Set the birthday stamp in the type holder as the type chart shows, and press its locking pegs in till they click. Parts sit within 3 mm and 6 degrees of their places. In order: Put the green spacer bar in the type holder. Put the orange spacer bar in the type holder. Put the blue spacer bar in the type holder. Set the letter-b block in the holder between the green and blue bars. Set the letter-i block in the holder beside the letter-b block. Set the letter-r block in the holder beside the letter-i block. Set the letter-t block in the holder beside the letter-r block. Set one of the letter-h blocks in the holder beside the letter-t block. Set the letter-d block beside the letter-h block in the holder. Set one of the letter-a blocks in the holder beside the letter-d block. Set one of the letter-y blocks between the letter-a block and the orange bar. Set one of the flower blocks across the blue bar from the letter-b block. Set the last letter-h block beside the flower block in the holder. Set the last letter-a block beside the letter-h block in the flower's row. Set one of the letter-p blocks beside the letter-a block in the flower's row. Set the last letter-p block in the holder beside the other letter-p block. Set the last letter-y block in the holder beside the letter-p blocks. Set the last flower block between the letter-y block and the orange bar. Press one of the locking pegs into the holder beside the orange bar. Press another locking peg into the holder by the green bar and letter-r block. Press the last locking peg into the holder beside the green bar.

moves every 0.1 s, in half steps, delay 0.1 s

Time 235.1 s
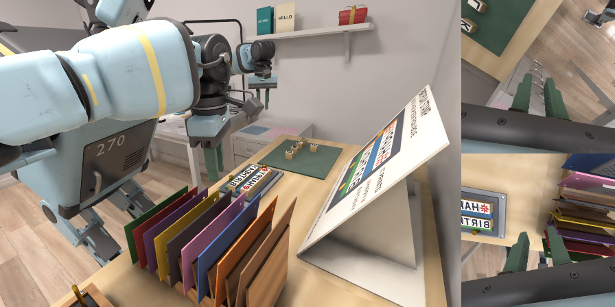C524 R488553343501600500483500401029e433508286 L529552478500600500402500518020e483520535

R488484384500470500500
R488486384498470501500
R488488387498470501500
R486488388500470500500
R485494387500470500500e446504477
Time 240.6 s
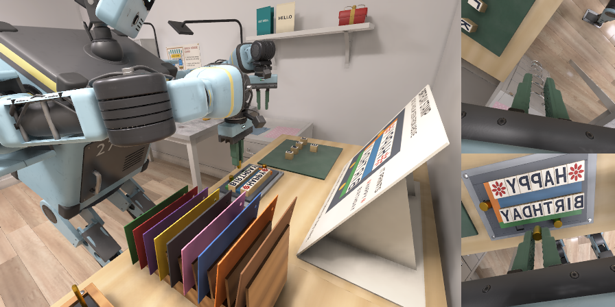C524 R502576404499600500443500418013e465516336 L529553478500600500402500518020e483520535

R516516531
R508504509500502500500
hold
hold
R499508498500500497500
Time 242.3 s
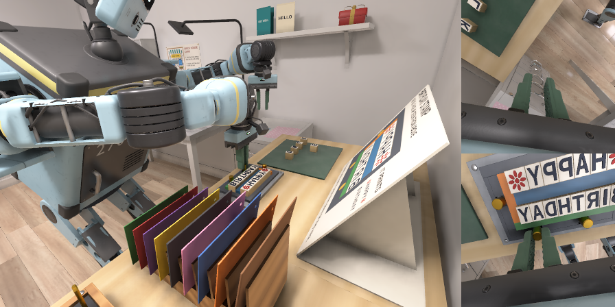C524 R504582407501600500442500419013e466520341 L529552478500600500402500518020e483520535

R498516501
R498520501
R498518501
hold
hold
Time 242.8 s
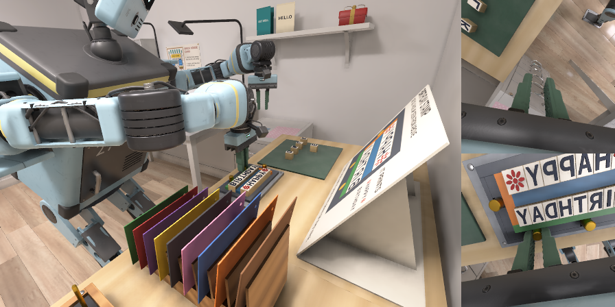C524 R504584407501600500442501419013e466521341 L529552478500600500402500518020e483520535

R500504500
R498498501e500492500
hold
hold
hold
R498498501500500500510
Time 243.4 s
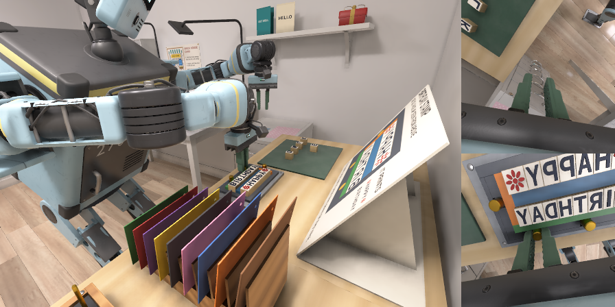C524 R504584407501600500442501419013e466520341 L529552478500600500402500518020e483520535

R498498501500500500508
R500498500
hold
R502484499
R502454499
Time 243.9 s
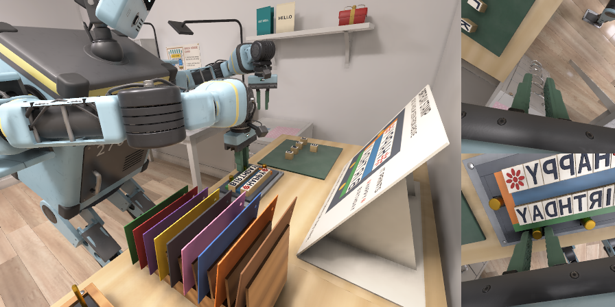C524 R504582407501600500442501419021e466519341 L529552478500600500402500518020e483520535

R505438496500500500540
R511444488500500500540
R523446478501500502540
R531442471500500503530
R532444470e495466497
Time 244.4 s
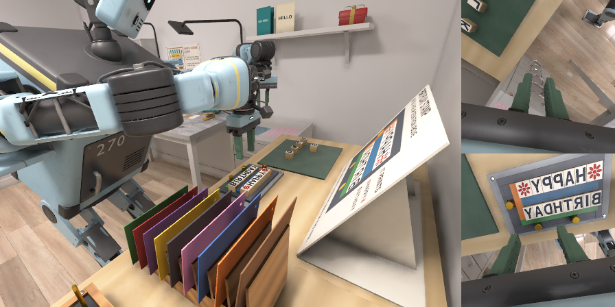C524 R509567403501600500442500419069e465512339 L529552478500600500402500518020e483520535

R526456475
R518474482500500500500
R509490492
hold
hold
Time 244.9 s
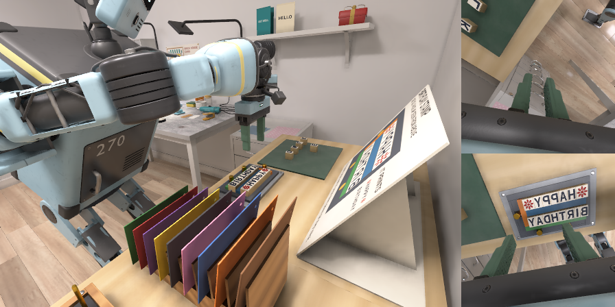C524 R513560399500600500442500419070e465508339 L529552478500600500402500518020e483520535

hold
hold
hold
hold
hold
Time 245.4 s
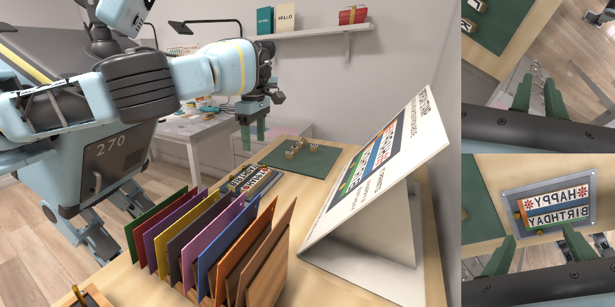C524 R513560399500600500442500419070e465508339 L529552478500600500402500518020e483520535

hold
hold
hold
hold
hold
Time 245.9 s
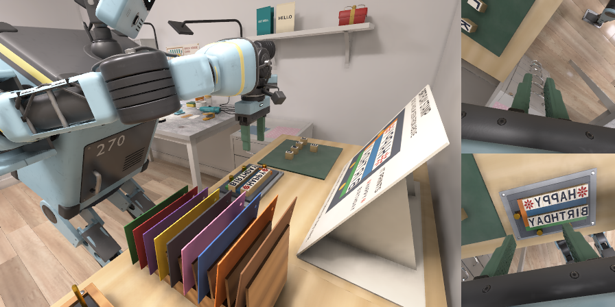C524 R513560399500600500442500419070e465508339 L529552478500600500402500518020e483520535

done
